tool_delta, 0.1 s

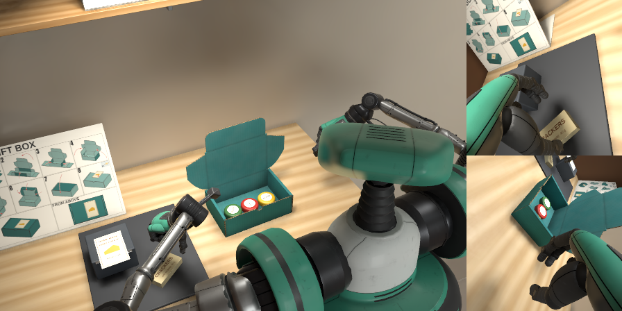R 266 908 1170, -15 94 31, -90 0 -43, 36, tips 15 21 125, 23 72 125, 6 73 125, -10 40 66, -22 39 60. L -207 951 850, -4 100 -1, 77 3 -63, 67, tips 15 -6 124, 24 -88 125, 6 -88 126, -10 -40 66, -22 -39 60. Base. Camera 1912, -2 61 79, 100 4 0

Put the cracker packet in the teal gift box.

R500500500500500500501t500500500i500500500m500500500r500500500l500500500 L465504504498502485501t500500500i500500500m500500500r500500500l501500499 B500500500
